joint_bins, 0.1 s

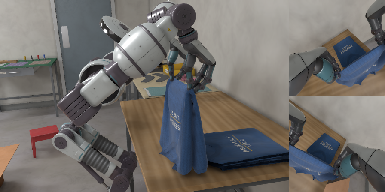R joints 150 84 -75 101 101 -105 1, 560 -553 348, -24 -8 -97, 91 33 -25, 0, tips 22 45 154, 30 62 155, 9 62 155. L joints 165 -11 -85 86 -72 100 -62, 483 -359 338, -24 -9 -97, -91 -34 26, 0, tips 22 -47 153, 30 -64 155, 7 -62 153. Torso joints 271. Base. Camera 540 -1544 608, -16 95 -28, 99 15 -5

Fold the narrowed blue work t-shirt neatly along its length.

126 126 127 127 127 130 129 0 128 128 128 128 128 128 128 128 128 127 130 125 129 128 125 127 0 128 128 128 128 128 128 128 128 128 128 128 128 128
